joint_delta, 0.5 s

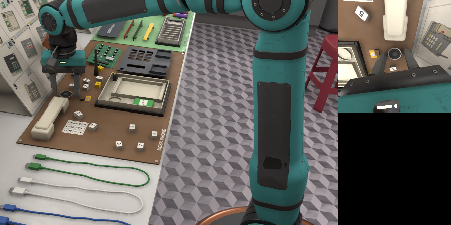R joints 0 7 107 0 66 55, 701 -1 19, 0 0 -100, 82 57 0, 49. Camera 49 745 635, 33 -75 -57, -89 -45 8

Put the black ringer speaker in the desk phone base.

R500500500500500500452
